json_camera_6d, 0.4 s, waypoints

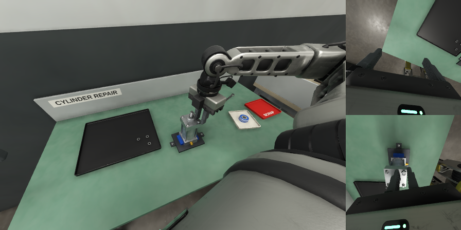R 105 13 437, 0 71 71, 58 58 -57, 20. L -409 105 213, 0 71 71, 84 -38 39, 110. Base. Head -33 45. Camera 477, 0 -71 -71
{"right": {"position": [0.105, 0.013, 0.437], "rotation": [0.812, -0.410, 0.415, 0.583, 0.575, -0.574], "gripper": 0.020}, "left": {"position": [-0.409, 0.105, 0.213], "rotation": [-0.545, -0.592, 0.594, 0.839, -0.385, 0.385], "gripper": 0.110}, "base": [0.000, 0.000, 0.000], "head": [-0.575, 0.784]}

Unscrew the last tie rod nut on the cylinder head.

{"right": {"position": [0.105, 0.017, 0.433], "rotation": [0.979, 0.145, -0.141, -0.202, 0.692, -0.693], "gripper": 0.020}, "left": {"position": [-0.409, 0.105, 0.213], "rotation": [-0.545, -0.592, 0.594, 0.839, -0.385, 0.385], "gripper": 0.110}, "base": [0.000, 0.000, 0.000], "head": [-0.573, 0.784]}
